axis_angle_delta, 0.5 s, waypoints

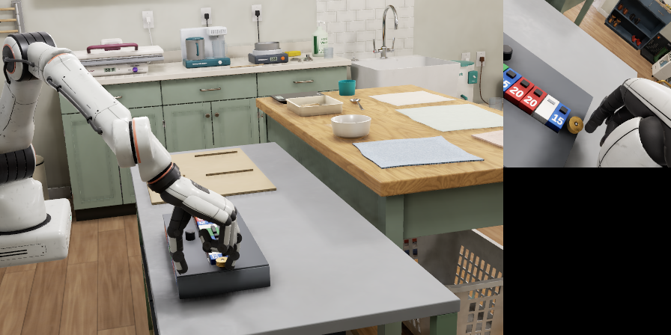R 485 -520 80, -6 1 -100, 100 -2 -6, 48, tips 22 19 176, 22 114 178, 9 62 105, -14 57 94, -30 55 85. Base. Camera 333 -1684 605, 20 94 -27, 97 -23 -5

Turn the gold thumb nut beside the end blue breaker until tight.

position: -0.3 1.1 0.0; rotation: -0.96 -0.28 0.00 0.4; gripper: 4.8; index: 0.0 0.1 0.0; middle: 0.0 0.0 0.0; ring: 0.0 0.0 0.0; little: 0.0 0.0 0.0
base: 0.0 0.0 0.0
